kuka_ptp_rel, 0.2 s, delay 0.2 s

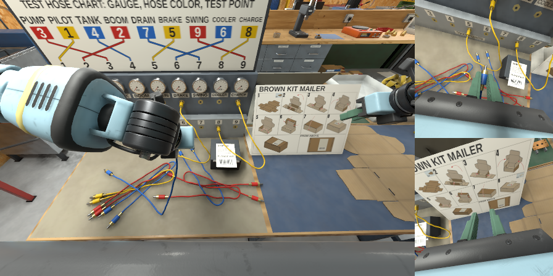R joints 107 82 -79 114 -104 71 -146, 501 -439 262, 58 0 -82, 0 -100 0, 26. L joints 121 29 -100 131 -116 89 -75, 428 88 222, 57 2 -82, 3 -100 0, 14. Torso joints 478. Base. Head 0 47. Camera 143 0 549, 68 0 -73, 0 -100 0

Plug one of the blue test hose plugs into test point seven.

L: PTP_REL {A1 -4.06, A2 -4.05, A3 -2.13, A4 -10.47, A5 -3.51, A6 -4.86, A7 -3.56}
L: GRIP(0.0)
